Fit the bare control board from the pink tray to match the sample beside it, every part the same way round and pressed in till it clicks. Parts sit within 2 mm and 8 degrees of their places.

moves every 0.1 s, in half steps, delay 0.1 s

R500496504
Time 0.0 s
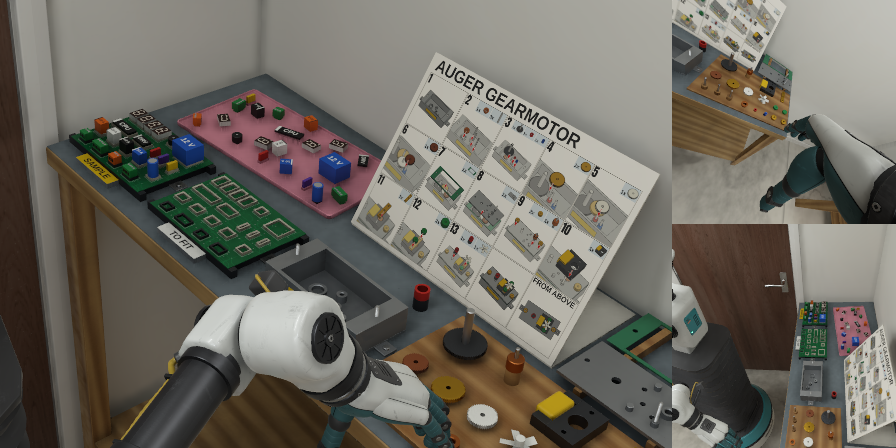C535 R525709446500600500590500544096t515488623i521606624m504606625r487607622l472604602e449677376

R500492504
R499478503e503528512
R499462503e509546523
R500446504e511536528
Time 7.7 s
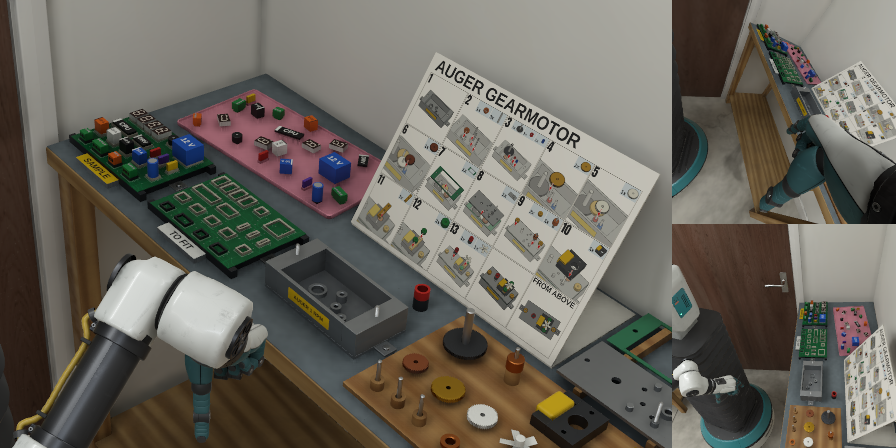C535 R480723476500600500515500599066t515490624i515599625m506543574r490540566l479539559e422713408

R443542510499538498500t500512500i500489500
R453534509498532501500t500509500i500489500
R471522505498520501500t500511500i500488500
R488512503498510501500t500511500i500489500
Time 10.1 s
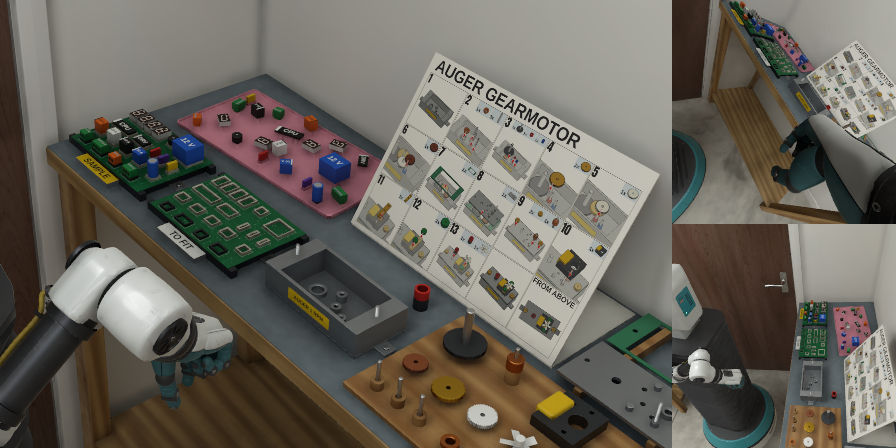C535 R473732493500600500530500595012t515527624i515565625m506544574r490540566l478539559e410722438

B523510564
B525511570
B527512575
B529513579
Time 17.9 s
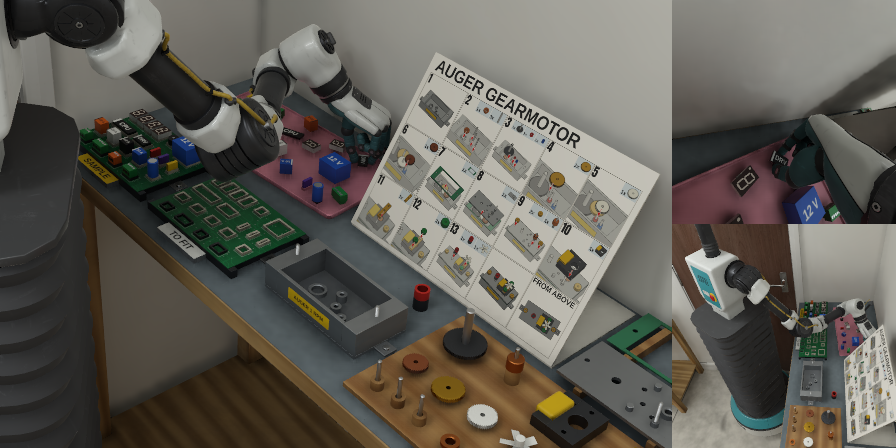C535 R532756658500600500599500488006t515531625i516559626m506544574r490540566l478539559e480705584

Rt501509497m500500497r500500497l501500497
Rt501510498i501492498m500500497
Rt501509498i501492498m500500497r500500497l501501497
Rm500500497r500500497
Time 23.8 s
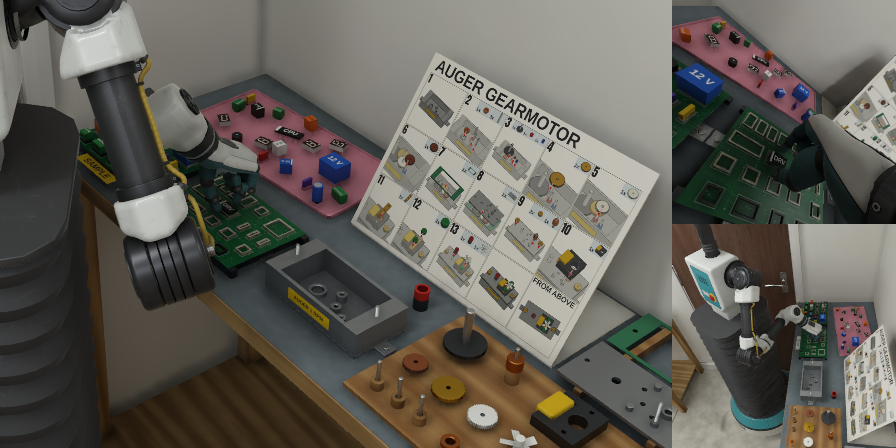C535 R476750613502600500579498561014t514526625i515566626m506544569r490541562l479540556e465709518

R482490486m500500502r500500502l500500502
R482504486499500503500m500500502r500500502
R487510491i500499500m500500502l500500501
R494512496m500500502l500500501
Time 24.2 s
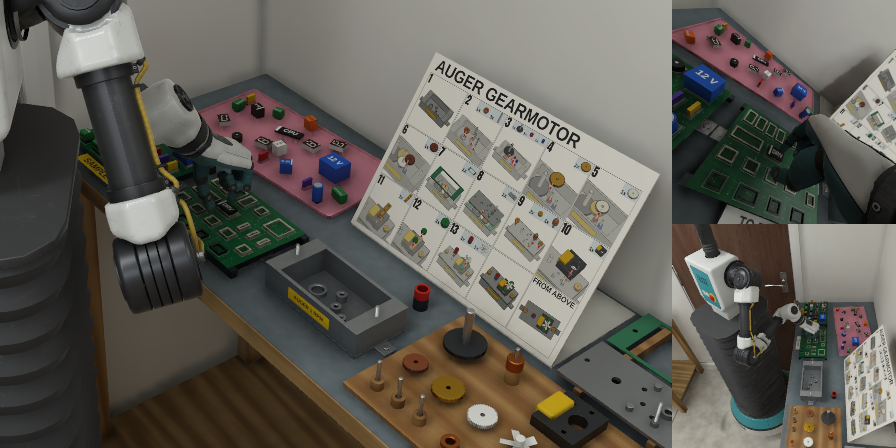C535 R473749610500600500579500561013t515527625i515567626m506544571r491540565l479539559e460709515

R498514501m500500502
R498516501498500501500
R498520496i500501500m500500501
R498528496495500503500
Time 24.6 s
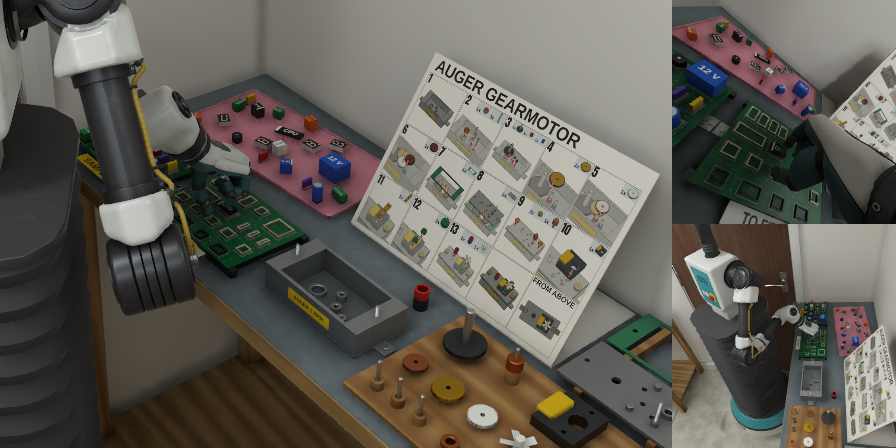C535 R473750610501600501579499561012t515527625i515565625m507544573r491540566l479539559e460709515

R497532495
R497534493493502503500
R497534493i500502501
hold
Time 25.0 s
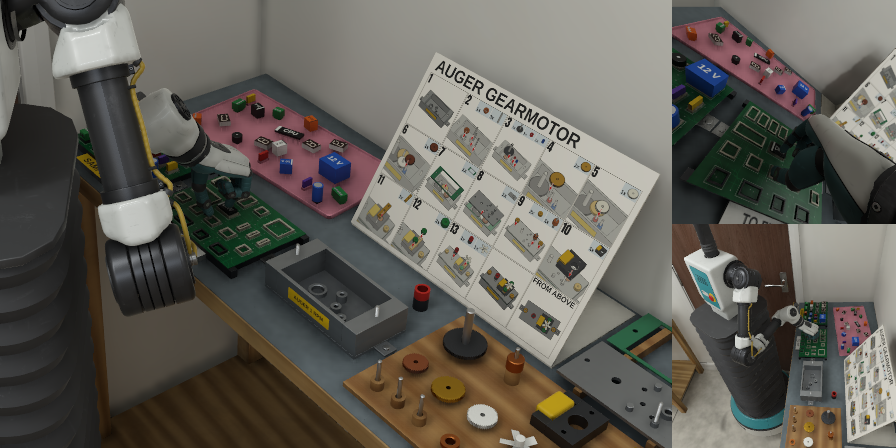C535 R473751610502600501579498561012t515527625i515565624m507544574r491540566l479539560e459709515

R497534493i500503502
hold
Ri500504502
R495524494i500505502
R495504498495500504500
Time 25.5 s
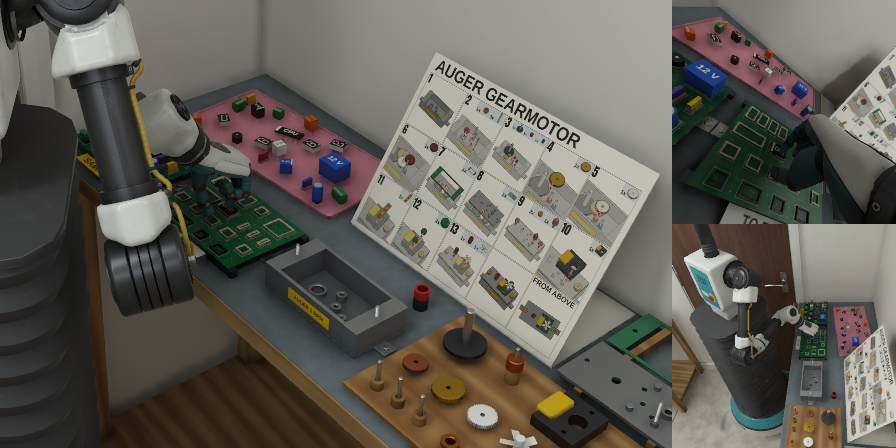C535 R473751610502600501579498561012t515527625i515565624m507544574r491540566l479539560e459709515

R497490508497498504500i499505502
R503482521499496503500
R512474543498492501500i500502501
R521470567498488501500i500498499
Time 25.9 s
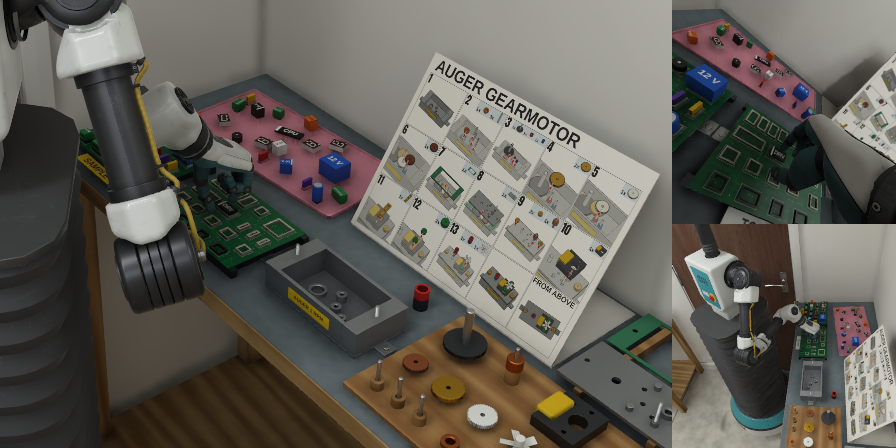C535 R474748614500600500578500563015t515527625i515569627m507544574r491540566l479539560e465709519

R531472589498484501500i500497499
R538482604500482500500
R539492610500482500500
R539496610500482500500
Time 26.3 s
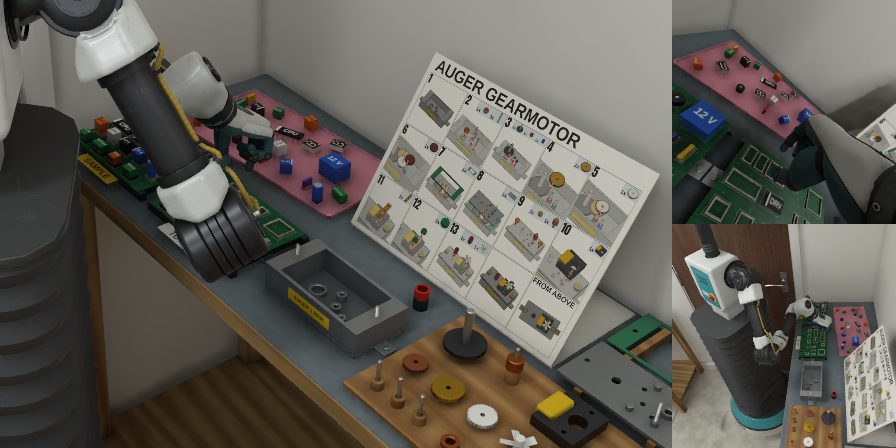C535 R482745633500600500570500572013t515527625i515567626m507544574r491540566l479539560e481708537

R539496610502480499500
R538496608502480499500
R538498608502480499500
R539498610502480499500
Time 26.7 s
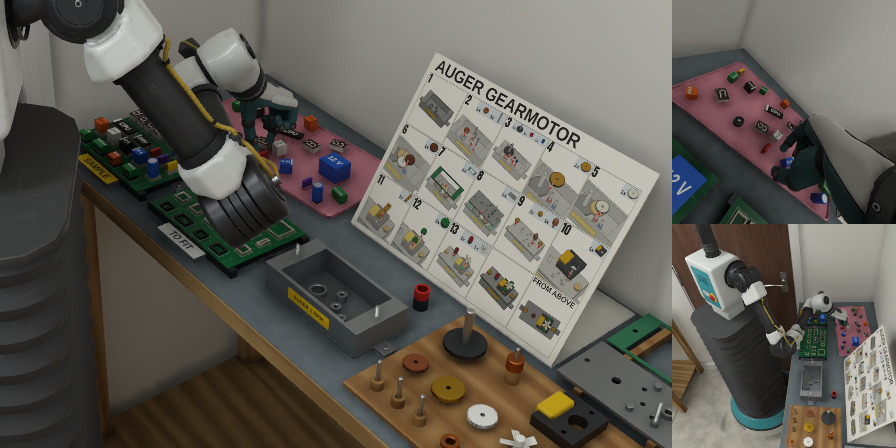C535 R490745656500600500559501581013t515527625i515567626m507544574r491540566l479539560e484708556

R538498604502482499500
R535500596502484499500
R528506577502486499500
R517520554501490497500
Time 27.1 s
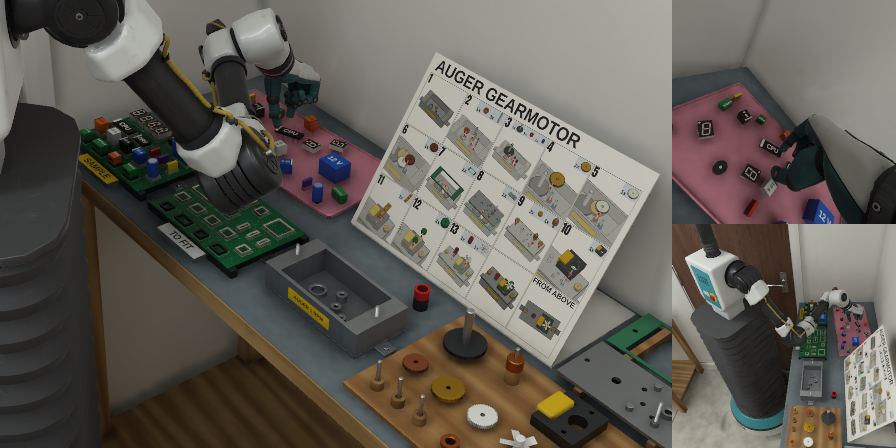C535 R498745675500600500549500587013t515527625i515567626m507544574r491540566l479539560e480708574

R507526530501494497500
R501524511
R497516499
R498506496500500500500
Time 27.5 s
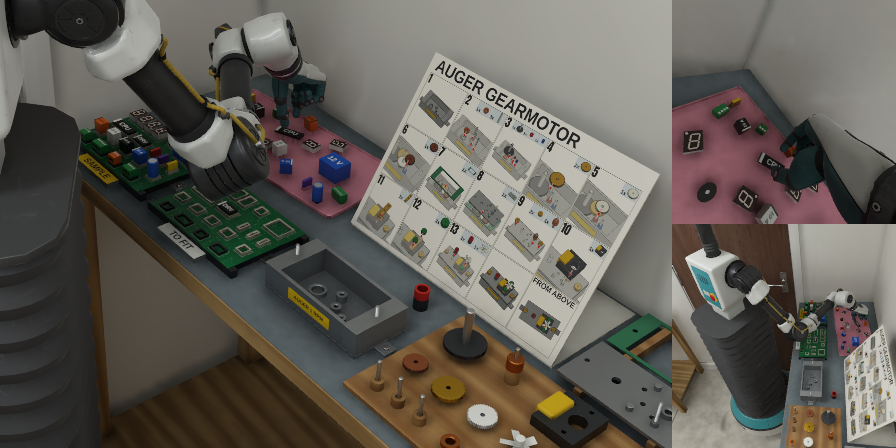C535 R499750679500600500547500588013t515527625i515567626m507544574r491540566l479539560e477709578

R498500496
hold
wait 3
R498496496
hold
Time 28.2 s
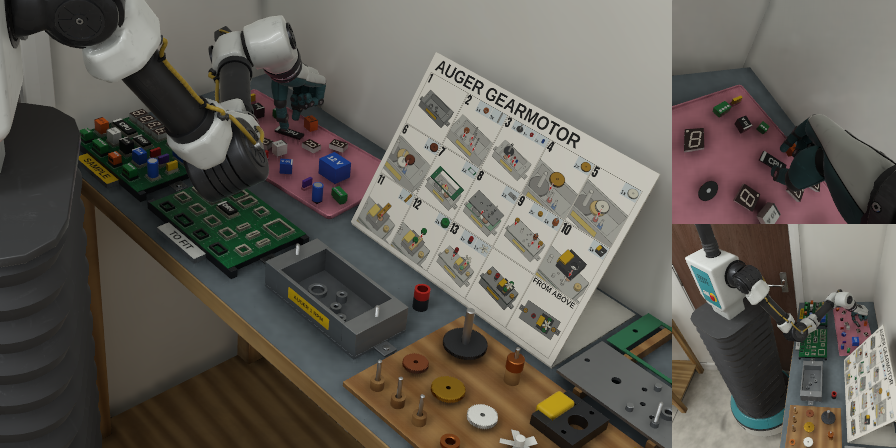C535 R499751679500600500547500588013t515527625i515567626m507544574r491540566l479539560e477709578

hold
hold
R499506498
R498514496
R498520496
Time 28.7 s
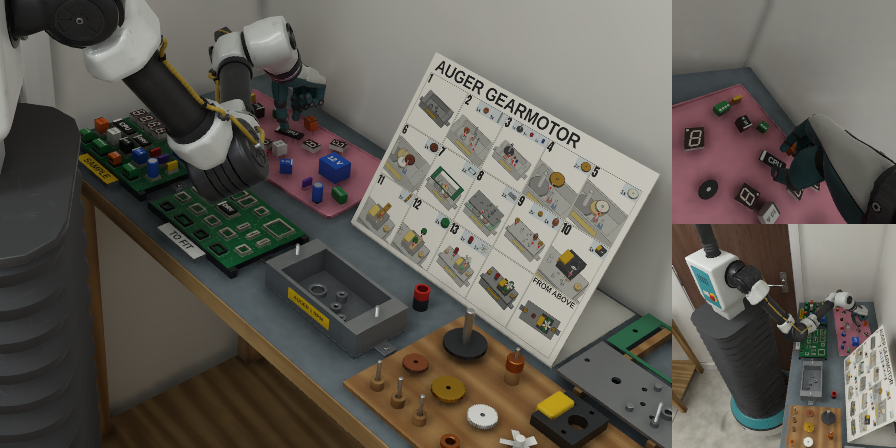C535 R499752679500600500547500588013t515527625i515567626m507544574r491540566l479539560e477710577

R497520499
R497516499
R497510499
hold
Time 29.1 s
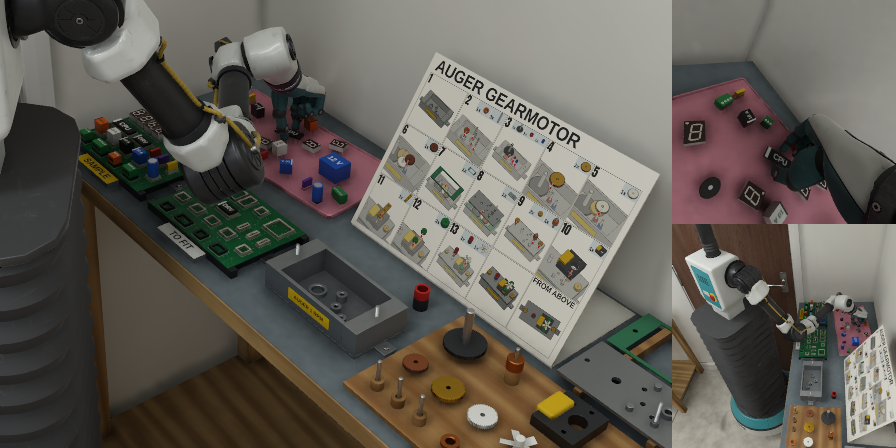C535 R499756679500600500547500588013t515527625i515566626m507544574r491540566l479539560e475710577

Rt500501499
Rt500506499i500494500
hold
Rt500504500i501494500
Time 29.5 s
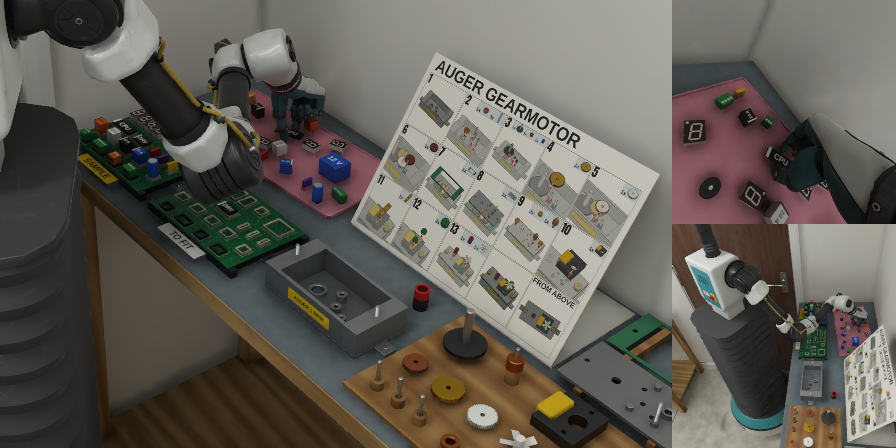C535 R499756679500600500547500588010t515530624i515565626m507544574r491540566l479539560e475710577

Rt500503500i501492499
Rt500503500i501492499
Rt500501500i501495499
Rt500503499i501493498r500500499
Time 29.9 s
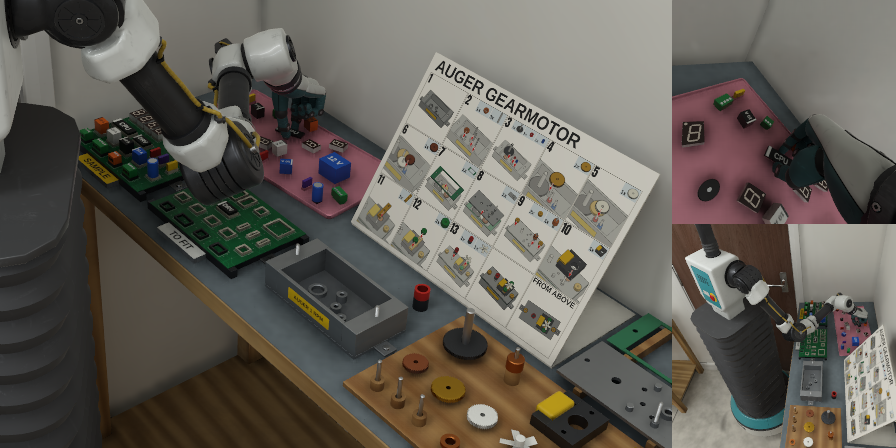C535 R499756679501600500547499588005t515533624i515562627m507544574r491540566l479539560e475710577

Rt501506498i502491497m500500497r500500497l500500497
Rl501500497
Rt500507498i501491498m500500497r500500497
Rm500500497r500500497l501501498
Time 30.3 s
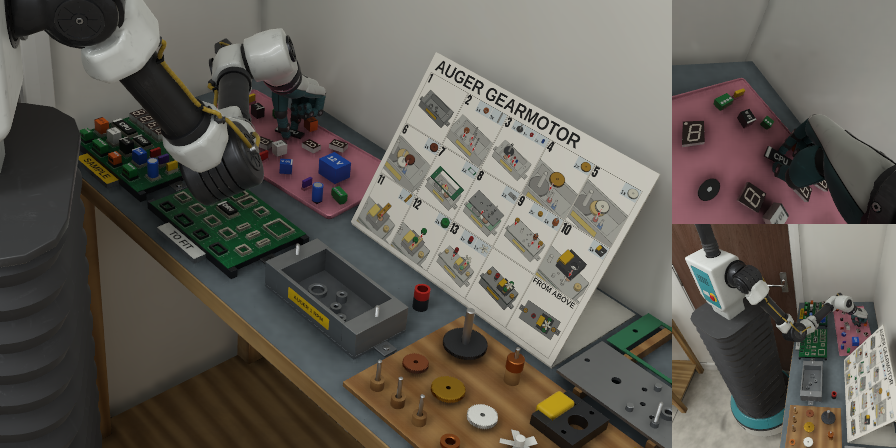C535 R499756679501600500547500588005t515533624i516561626m507544571r491540563l479539557e475710577

Rm500500497l500500498
Rm500500497r499500497l500500498
R498502496
Rt501506498m500500497r500501498l500501498
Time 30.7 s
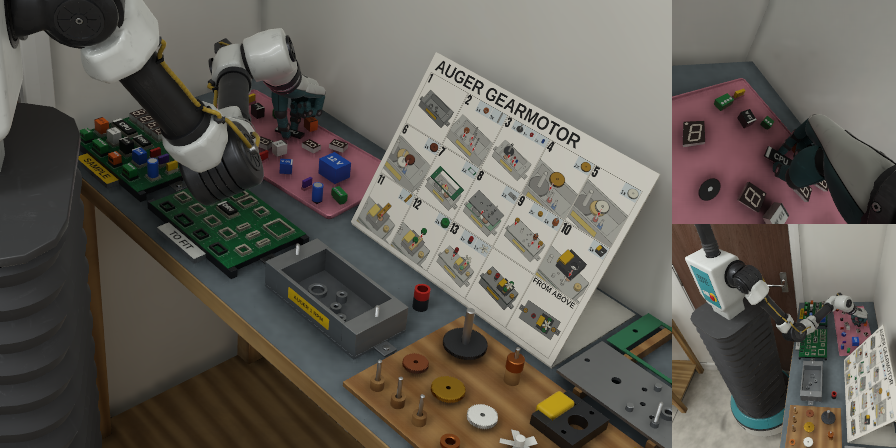C535 R499756679501600500547500588005t515533624i515561626m507544567r490540560l479540554e475710577

hold
hold
R498492496
R496480495t501505499i501493498r499501500
R490460487500504500500m500500501
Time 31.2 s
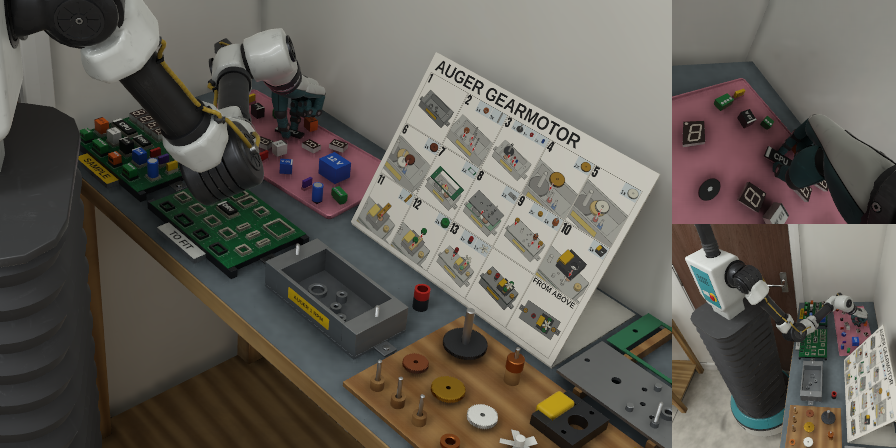C535 R499755678500600500547500588005t515532624i515560626m507544565r490541559l479540553e476710577

R483448473500506500500i501494498l500500501
R469448448500512500500r500500501
R454458427500516500500m500500501
R443474408500520500500t501505499
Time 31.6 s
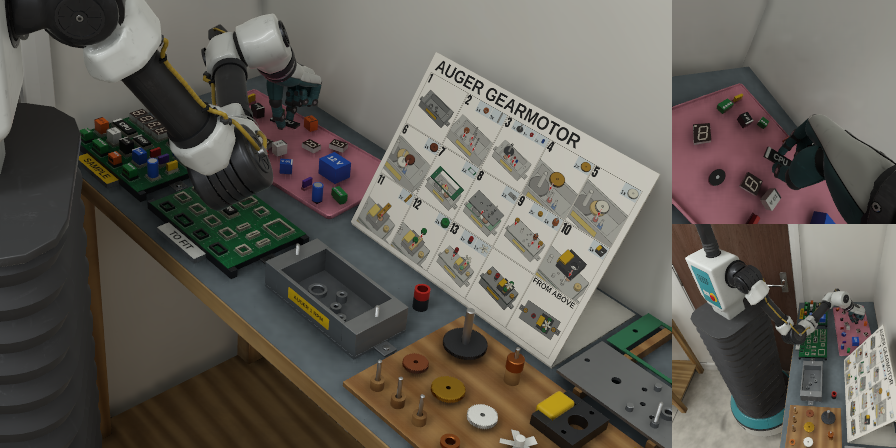C535 R495746671500600500552500585005t515532624i516560626m507544566r490542559l478540554e479710568

R439488400500522500500i501495499
R437496399500522500500
R437498399500522500500l501500501
R436500398499522498500t500505499m499500501
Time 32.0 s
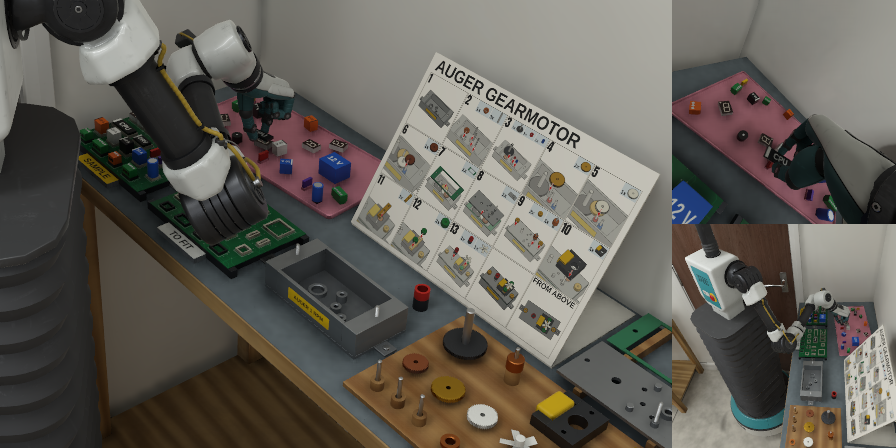C535 R483744652501600501564499577005t516532624i516560626m507544567r490541560l478540554e474714552

R437500399497522499500
R439500405498522501500
R446502415500520500500
R459514437499514498500
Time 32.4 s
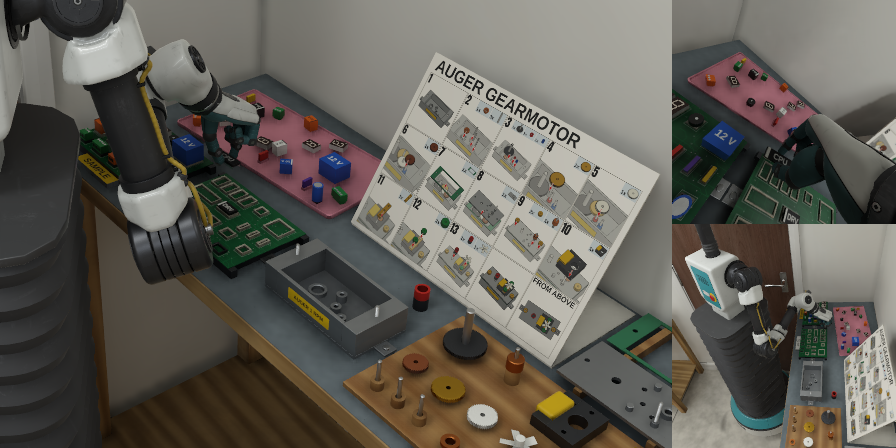C535 R472744632501600501575499566005t515532624i516560626m506544568r490542560l479540555e454719536

R472526460497508499500
R487530482498504501500
R496522495
R499510503
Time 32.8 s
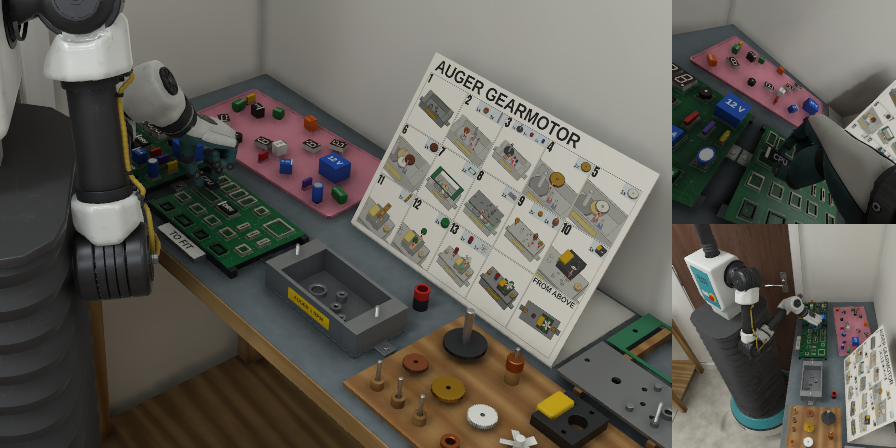C535 R467749624501600501579498561005t515532624i516560626m506544568r490542560l479540555e445719530

hold
R496498502
hold
hold
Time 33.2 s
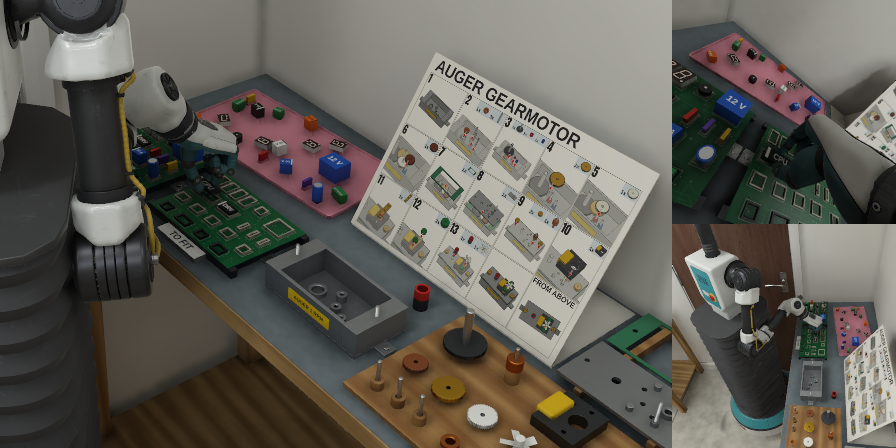C535 R467750624501600501579499561005t515532624i516560626m506544568r490542560l479540555e445719530

hold
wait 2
R499500503
R497500504
R497498504
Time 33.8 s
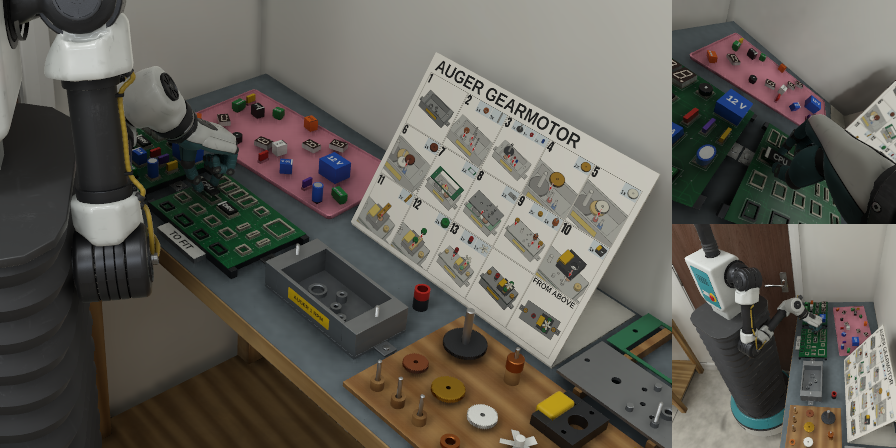C535 R467750624501600501579499562005t515532624i516560626m506544568r490542560l479540555e445719530

hold
hold
R498500501503500496500
R498504501504498494500
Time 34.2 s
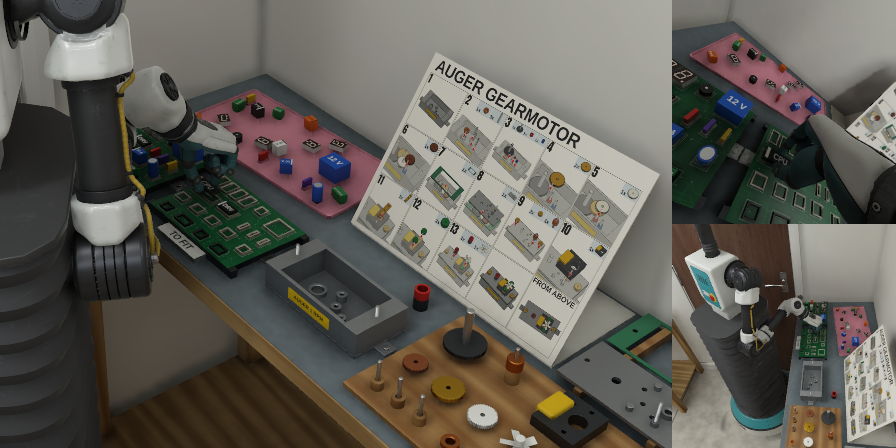C535 R467750624501600501579498562005t515532624i516560626m506544568r490542560l479540555e445719530

R496508500505498496500
R496508502t501505499
R498508501
R498506501
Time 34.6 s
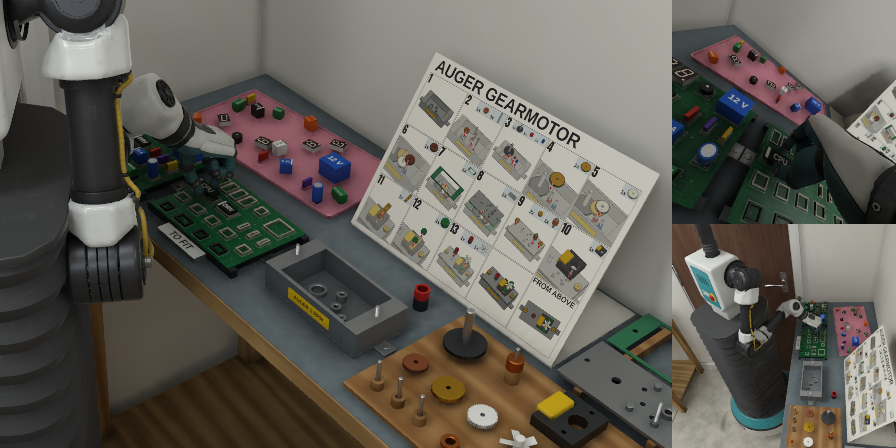C535 R467752624504600503578495562005t515532624i516560626m506544568r490542560l479540555e444719528

R498504501
hold
hold
R496498502t501504499i500497499
Rt500501500i500499500
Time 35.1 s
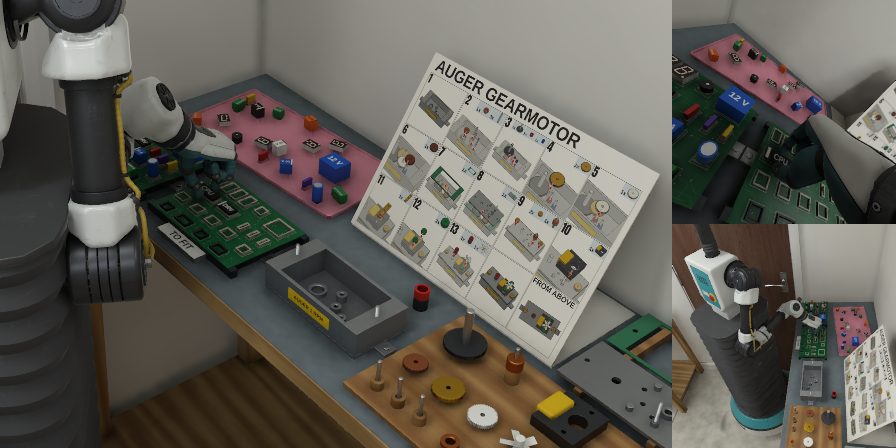C535 R467752624504600503578495562006t515532625i516561626m506544568r490542560l479540555e444719528

R496496502t500499500i500501500
R498494501t500496500i500503500
R496486502498500501500t500495500i499505500
R496476500497500504500t500495500i499506499m500500502r500500502l500500502
R491472495490500511500t500499500i499504499m500499504r500498503
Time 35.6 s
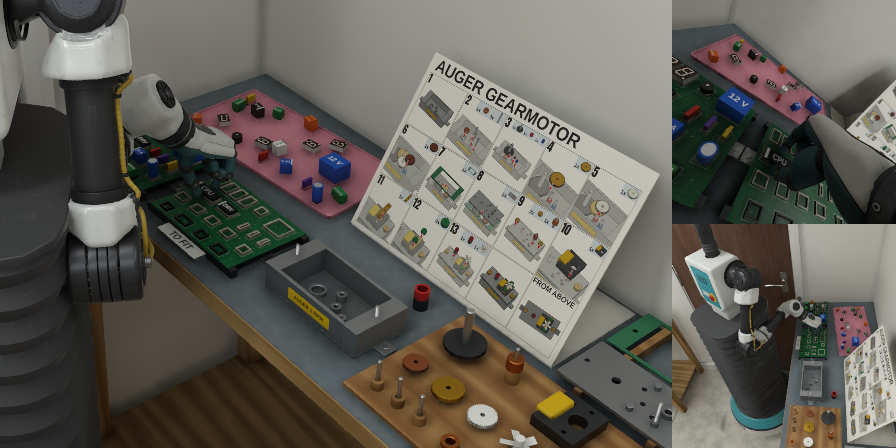C535 R467750624503600502578496562013t515527625i515565626m506544568r490542561l479540555e444719529

R489476490484500518500r500498503
R487490491483500519500i500499500m500499503r500499503l500500502
R489502492487500515500i500499500m500500502
R492508497493500508500m500500502r500500502
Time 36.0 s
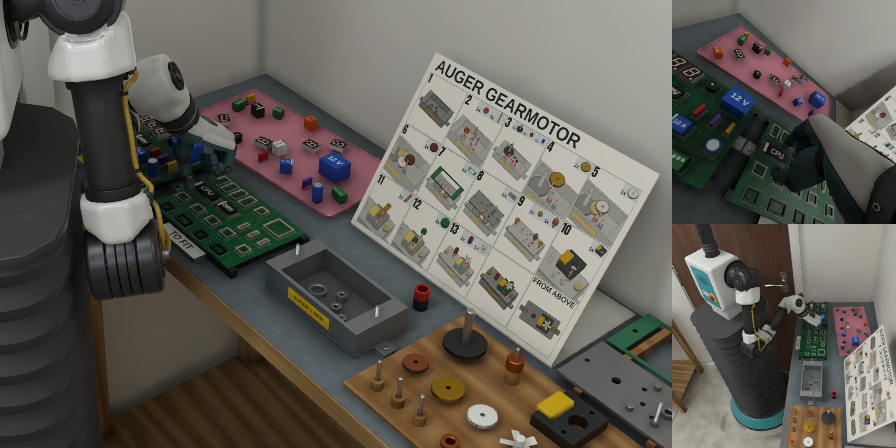C535 R465748622491599493578512562012t515527625i515566625m506543573r490540564l478540558e450719533

R496510500497500504500r500500502l500499501
R496514500498500501500
R497516499498500501500
R496520497496500502500l501500501
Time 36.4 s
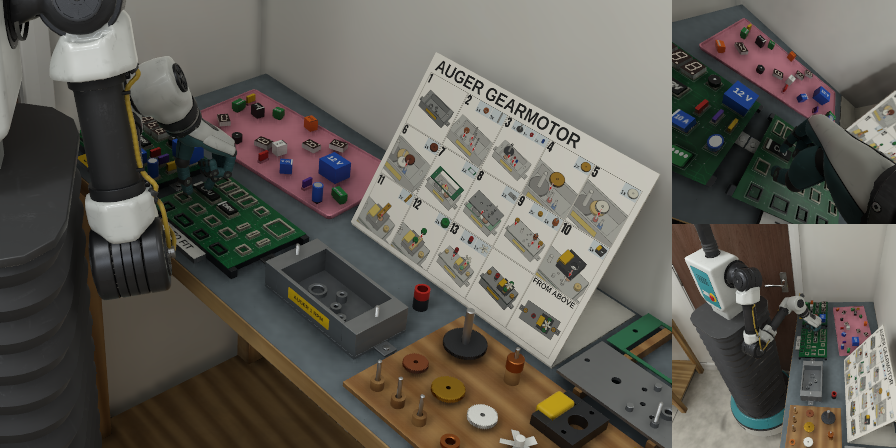C535 R464750621490599492578513562012t515527625i515565625m506543574r490540566l478539559e451719532

R497526495
R495530494495500503500i500502501
R494532492493500503500
R491532491i499504502
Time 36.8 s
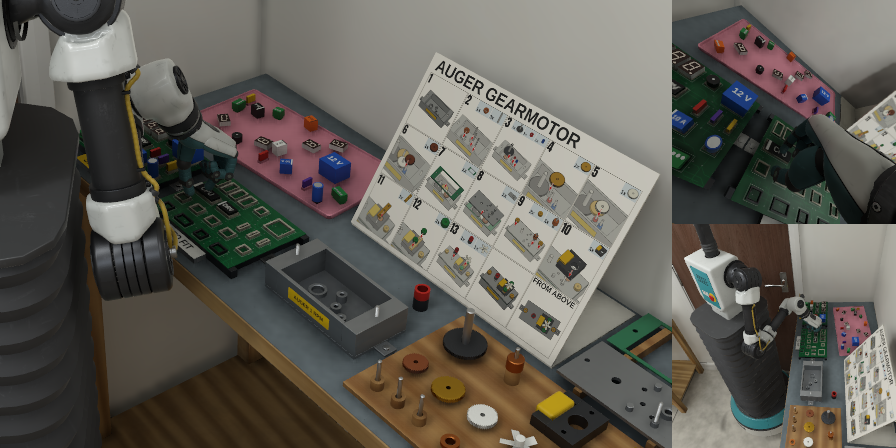C535 R465750622490599492578512562011t515527625i516563624m506543574r490540566l479540560e451719532

R491532491i499505502
hold
Ri499506503
Ri499507503
R492522493i499508503
R491504495495500503500i499509503
R494490505496494502500
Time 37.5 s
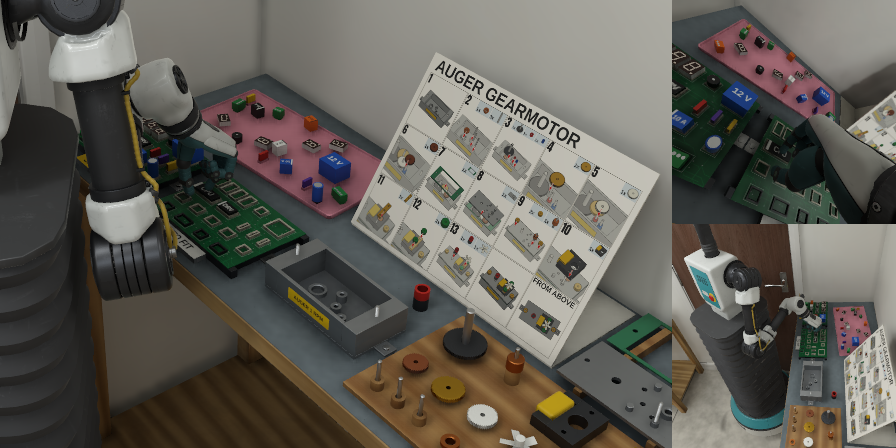C535 R465750621490599492578513562012t515527625i515565626m506543574r490540566l479540560e451719533

R499484521498486501500i499508502
R505476548502470499500t500502500i499503501
R508468578504452498500i500495499
R511470601504434498500i501493498
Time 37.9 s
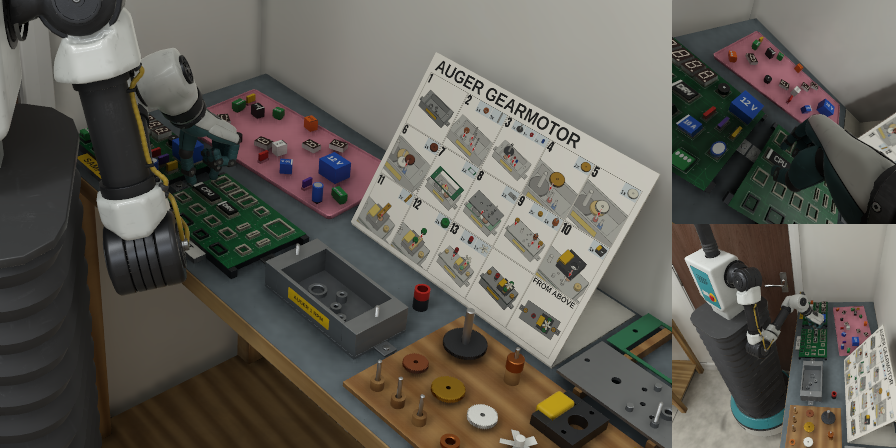C535 R466746630492599491564512576013t515528625i514570627m506543574r490540566l479540560e459719539

R511482617504424498500
R515494624505420497500
R515496626508418498500
R515496624509418500500
